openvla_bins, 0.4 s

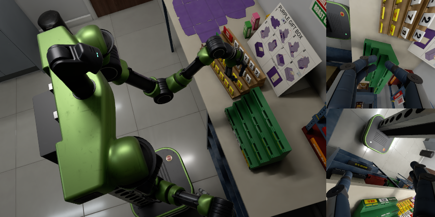R 218 412 1132, -19 6 98, -79 -60 -11, 126, tips 0 -75 146, 12 74 147, -12 74 147. L 360 -159 1259, 33 60 73, 88 -48 0, 17, tips 0 18 146, 12 -16 147, -12 -16 147. Base. Camera 2210, -15 -44 -89

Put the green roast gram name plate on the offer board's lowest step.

128 129 128 128 128 128 255 128 128 128 128 128 128 128 128 128 128 129 127 128 128 128 36 128 128 128 128 128 128 128 128 128 134 160 127
